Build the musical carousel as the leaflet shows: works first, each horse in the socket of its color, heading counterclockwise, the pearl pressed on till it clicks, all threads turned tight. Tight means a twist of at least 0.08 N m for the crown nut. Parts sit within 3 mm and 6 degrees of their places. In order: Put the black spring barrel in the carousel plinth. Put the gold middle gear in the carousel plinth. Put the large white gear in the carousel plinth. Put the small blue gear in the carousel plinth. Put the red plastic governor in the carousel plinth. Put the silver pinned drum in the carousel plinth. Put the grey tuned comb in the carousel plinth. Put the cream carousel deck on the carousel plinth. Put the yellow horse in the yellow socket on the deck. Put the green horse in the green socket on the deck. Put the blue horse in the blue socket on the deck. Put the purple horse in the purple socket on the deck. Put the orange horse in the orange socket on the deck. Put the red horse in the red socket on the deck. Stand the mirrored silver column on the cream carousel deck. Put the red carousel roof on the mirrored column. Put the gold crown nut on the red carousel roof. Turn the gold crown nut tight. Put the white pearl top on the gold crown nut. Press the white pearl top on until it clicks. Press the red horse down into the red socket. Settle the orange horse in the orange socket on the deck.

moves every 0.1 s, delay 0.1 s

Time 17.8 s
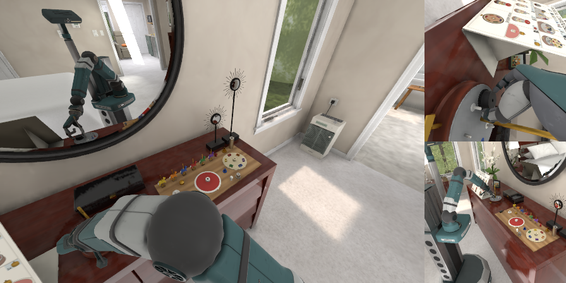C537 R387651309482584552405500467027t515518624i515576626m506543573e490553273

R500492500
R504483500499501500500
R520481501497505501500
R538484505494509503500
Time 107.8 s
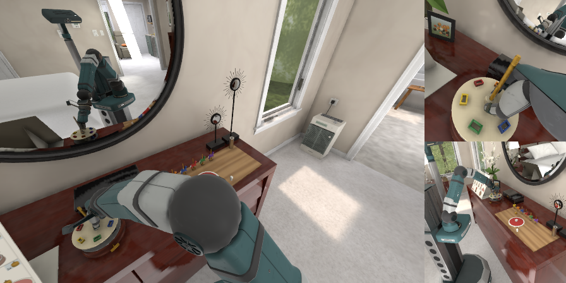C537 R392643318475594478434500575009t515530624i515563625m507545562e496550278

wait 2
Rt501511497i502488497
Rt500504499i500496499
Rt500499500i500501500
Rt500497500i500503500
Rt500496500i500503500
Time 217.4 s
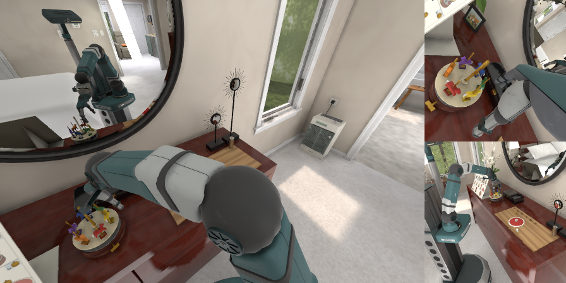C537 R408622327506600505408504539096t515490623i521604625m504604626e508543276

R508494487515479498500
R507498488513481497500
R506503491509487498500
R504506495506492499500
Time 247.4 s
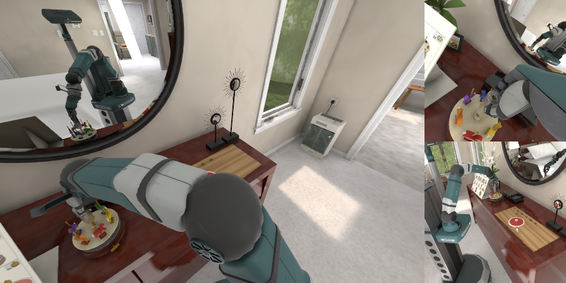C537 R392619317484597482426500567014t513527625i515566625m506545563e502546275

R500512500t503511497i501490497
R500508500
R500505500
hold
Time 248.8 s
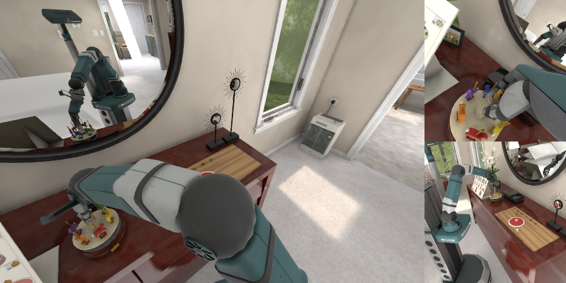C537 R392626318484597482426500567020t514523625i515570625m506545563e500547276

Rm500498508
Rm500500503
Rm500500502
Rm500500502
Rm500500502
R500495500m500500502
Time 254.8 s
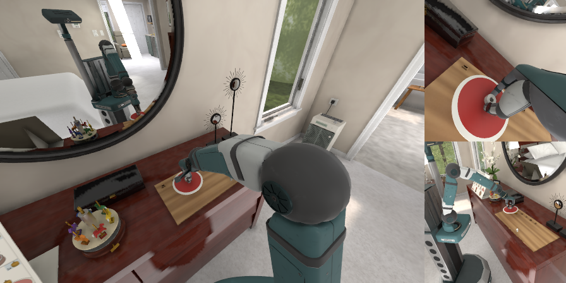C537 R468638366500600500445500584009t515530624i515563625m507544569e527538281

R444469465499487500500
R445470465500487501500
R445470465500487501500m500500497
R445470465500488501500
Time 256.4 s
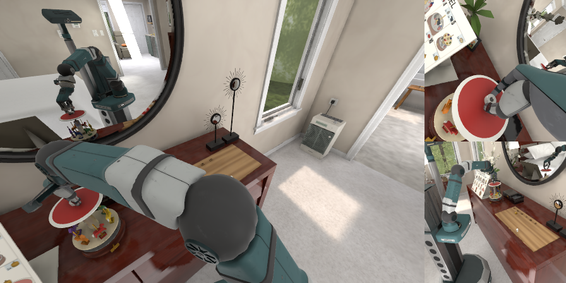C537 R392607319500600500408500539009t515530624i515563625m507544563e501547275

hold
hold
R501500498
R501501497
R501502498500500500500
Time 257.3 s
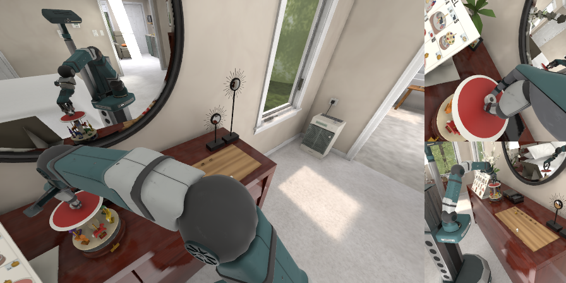C537 R392609318500600500408500539009t515530624i515563625m507544563e501546275

R500505500
R501503500
R501501500
hold
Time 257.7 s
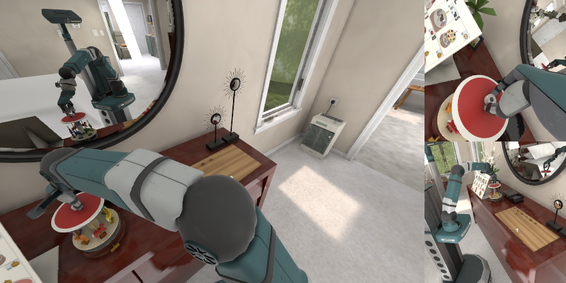C537 R392611318500600500408500539009t515530624i515563625m507544563e501547275

hold
R500505500
R500511500
R500512500
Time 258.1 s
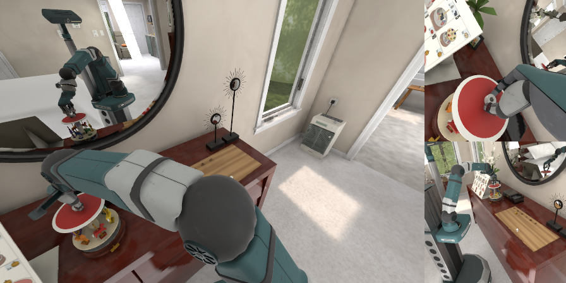C537 R392612318500600500408500539009t515530624i515563625m507544563e500547275

R500510500
R500507500
R501505500
hold
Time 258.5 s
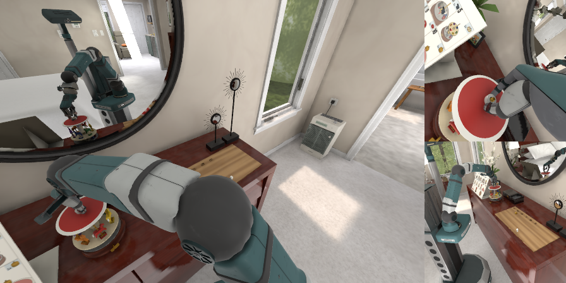C537 R392617318500600500408500539009t515530624i515563625m507544563e500547276

hold
R500501500
hold
Rt502512497i502488497m500501499
Rt501504499i501496499m500500499
Rt500499500i500501500m500499500
Rt500497500i500503500m500499501
Rt500496500i500504500
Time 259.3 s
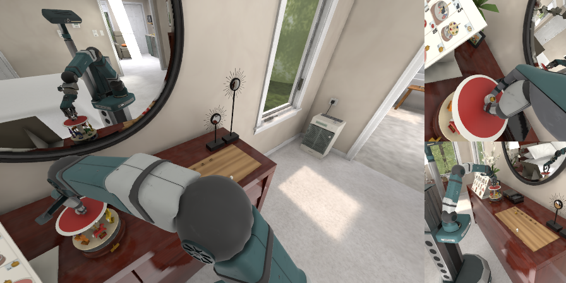C537 R392617318500600500408500539010t515529624i515564626m507544563e500547276

hold
hold
Ri500502500
hold
hold
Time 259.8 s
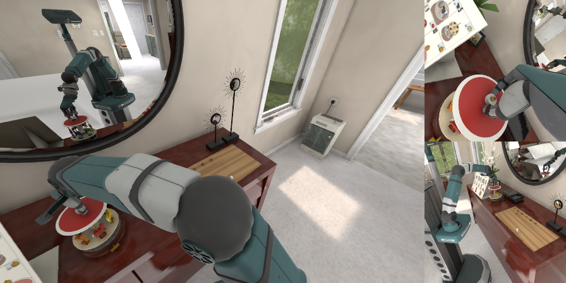C537 R392617318500600500408500539016t515525624i515567625m507544564e500547276

Ri499501500
hold
hold
R500491500t500495500i500507500m500500505
R502481502i500508500m500500506
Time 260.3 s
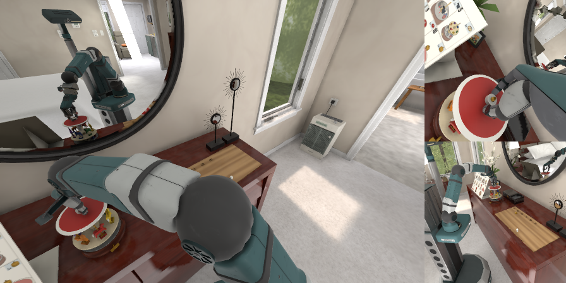C537 R392617318500600500408500539016t515525624i515568625m507544564e500547276

R514478512500503500500i500505500m499500506
R527483524500506500500i501500500m499500506
R537501534500508500500
R542521540500510500500m500500502
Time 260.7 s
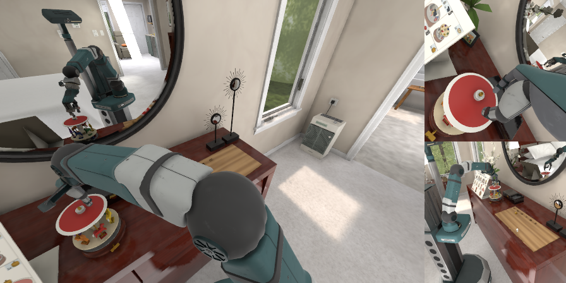C537 R398610323500600500410500544024t515521624i515575625m506543571e504545276

R544530542500511500500i500499500m500500502
R545531543500511500500
R547531543500511499500
R546531543500511499500
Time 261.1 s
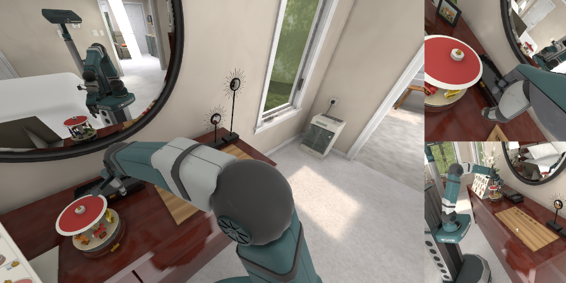C537 R416621340500600500418500558023t515520624i516573625m506543574e512542278

R546531544500511500500
R547531544501512500500
R547531544501512500500
R546530543500512500500
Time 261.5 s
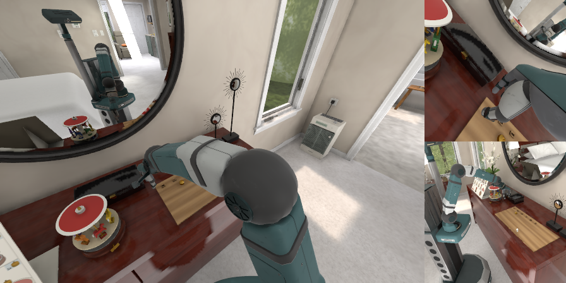C537 R436635358500600500430500571023t515520624i515573625m506543574e515543284

R545530542500511499500
R541527539501510499500
R532520529501508500500
R521513519500505500500
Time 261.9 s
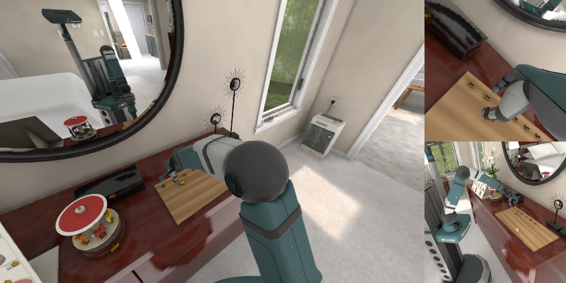C537 R454647375500600500443500582023t515520624i515573625m506543574e516546294

R512506510
R505502504
R502500501501500500500
hold
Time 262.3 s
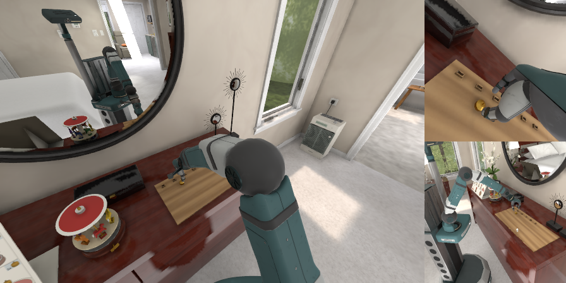C537 R460651380500600500446500584023t515520624i515573625m506543574e517547297

hold
R500506500
R500512500
R500516499
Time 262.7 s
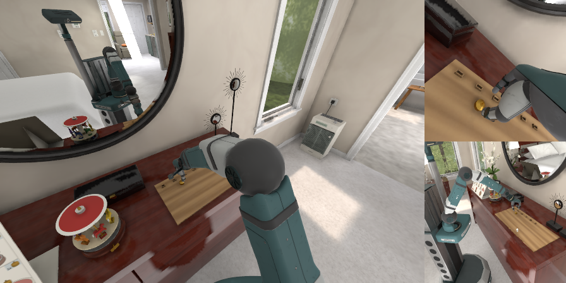C537 R460651380500600500446500584023t515520624i515573625m506543574e517548297

R500517499
R500516500
R500513500
R500507500
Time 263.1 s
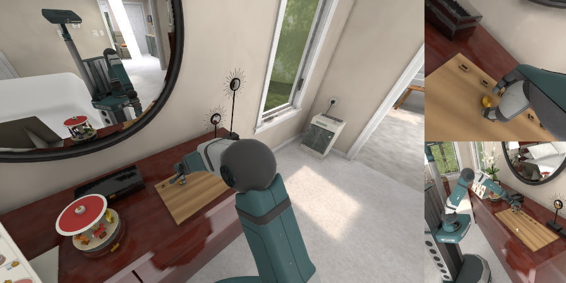C537 R460658380500600500446500584023t515520624i515573625m506543574e515550300

hold
hold
Rt500505500i500495500
hold
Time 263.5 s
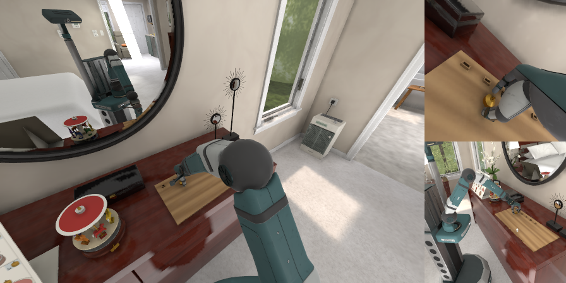C537 R460661380500600500446500584023t515520624i515573625m506543574e515551301

Rt500505500i500495500
Rt500504500i500495500
Rt500504500i500495500
Rt500504500i500495500
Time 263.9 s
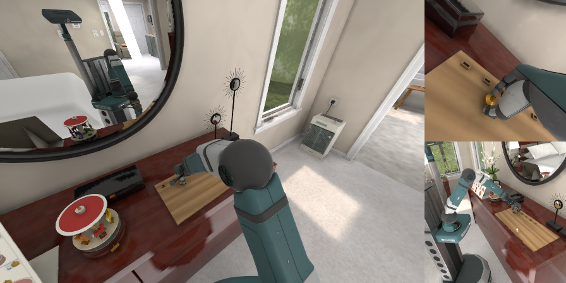C537 R460661380500600500446500584014t515526624i516567626m506543574e515551301

Rt500505500i500495500
Rt500502499i500497499
Rt500506498i500494498m500500498
Rt501510497i501490497m500500497
hold
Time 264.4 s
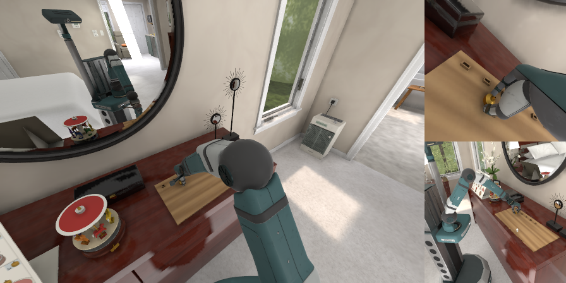C537 R460661380500600500446500584012t515527624i515565625m506543574e515551301

Rt501511497i502490497m500500497
Rm500500497
Rm500500497
Ri501490497m500500497
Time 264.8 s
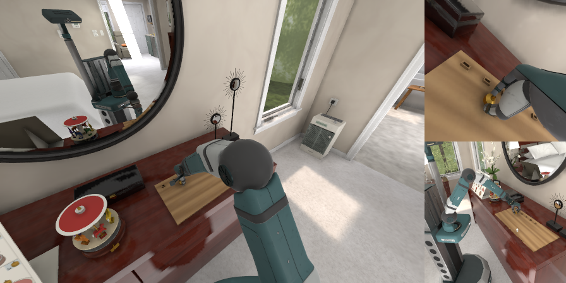C537 R460661380500600500446500584010t515529624i516564625m506544570e515551301

R500498500
R500490500m500500497
R500480499
R497465496500499500500m500500497
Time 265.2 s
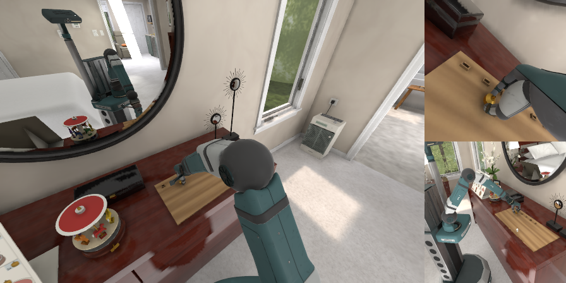C537 R460659380500600500446500584010t515529624i516564625m506544567e515550300

R491455492500498500500
R478458480500494500500
R465467468499491499500t500510498m500501498
R458472462499489500500
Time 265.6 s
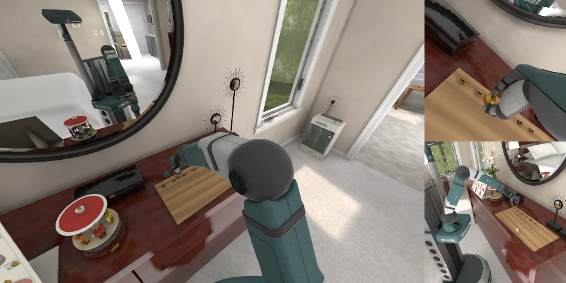C537 R455643375500600501443499582010t515529624i515564625m506544564e518545292

R456474460500489500500
R456474459500488500500
R455475459500489500500
R455475459499489500500
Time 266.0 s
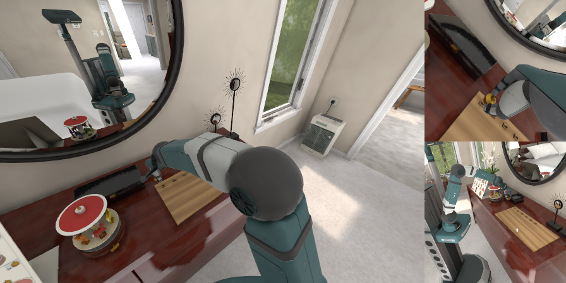C537 R437631359500600500429500571011t515529624i515564625m506545563e516542284

R455475458499489500500
R455475458500489501500
R455475458500489501500
R455475458500489500500
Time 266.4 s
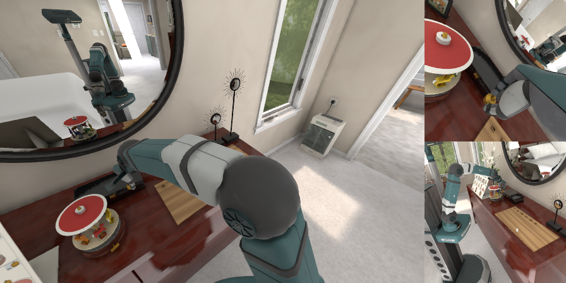C537 R418619342500600500419500558011t515529624i515564625m506545563e513542279

R456475459499490500500
R458477460499491501500
R462483464500492501500
R475496475500494500500
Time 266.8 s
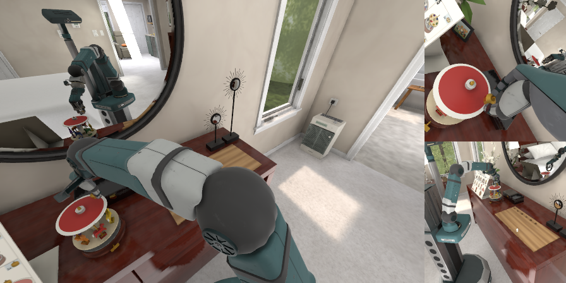C537 R399609325500600500411500545011t515529624i515564625m506545563e505544276

R487508487
R495508494
R498502498500500501500
R500500499
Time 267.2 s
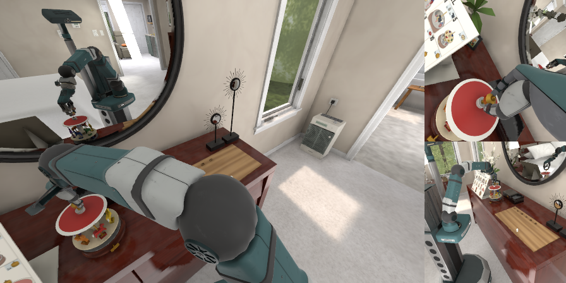C537 R392610318501600500408501540011t515529624i515564625m506545563e501547275

hold
hold
R500500499
R500501498
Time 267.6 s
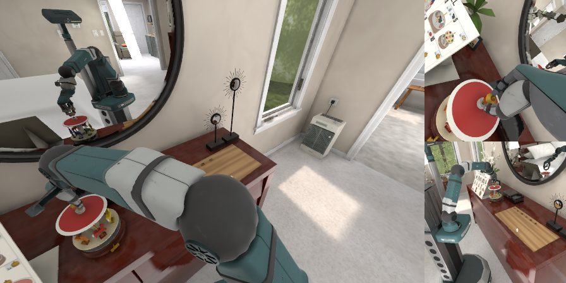C537 R392610318500600500408500540011t515529624i515564625m506545563e501546275

R500502498
R501503499
R501504500
R500504500
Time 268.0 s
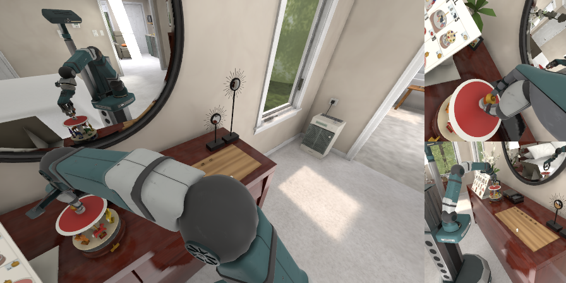C537 R392611317500600500408500540011t515529624i515564625m506545563e501546275

R500504500
R500504500
hold
hold
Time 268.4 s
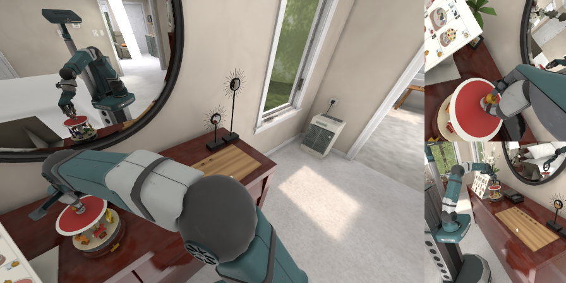C537 R392613318500600500408500540011t514529624i515564625m506545563e501547275

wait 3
Rt500503499i500497499m500500501
Rt500496500i500504500m500500502
Rt498495500i502504500m500500503
Rt493497500i507502500m500500503
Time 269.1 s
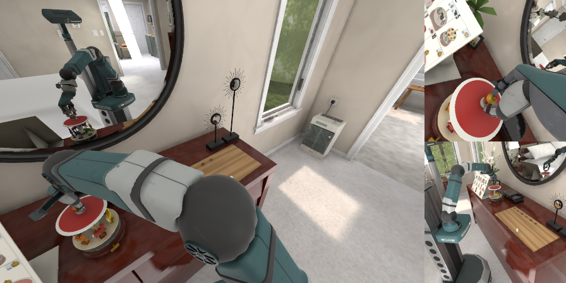C537 R392613317500600500408500540014t514527624i515567625m506545564e501547275

Rt487502500i512498500
Rt486507500i514494500m500500502
Rt490509500i510492500
Rt497509500i503492500m500500502
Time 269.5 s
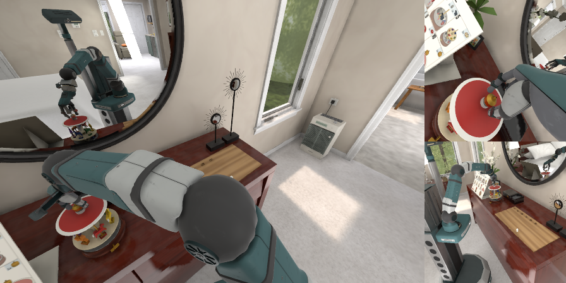C537 R392613317500600500408500540011t501529624i529565625m506544567e501547275

Rt504509500i497491499
Rt507509499i494491498
Rt507505500i495494498
Rt507504500i495496498
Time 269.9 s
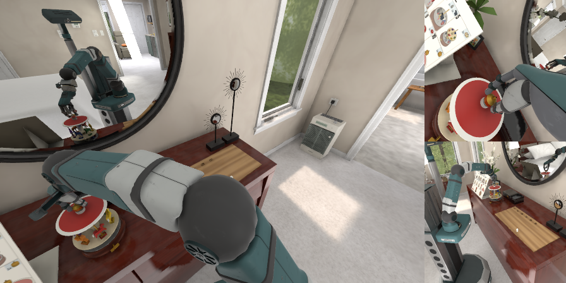C537 R392613317500600500408500540000t500536624i529558625m506544568e501547275

Rt508503500m500500501
Rt510503499i495496498
Rt511503499i494496498
Rt511504498i493496498
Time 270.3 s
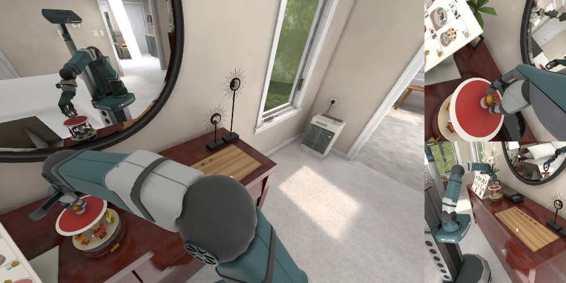C537 R392613317500600500408500540005t504532625i525561626m506544569e501547275

Rt511505498i493495498
Rt510507498i494493498
hold
Rt504499500i498501500
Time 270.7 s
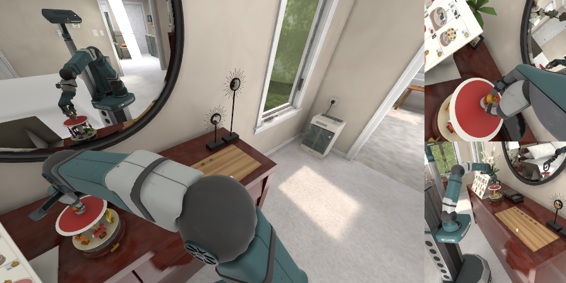C537 R392613317500600500408500540011t512529625i517565626m506544569e501547275

Rt502496499i499503499
Ri499504499
Rt495497499i503502499
Rt488500500i510499500
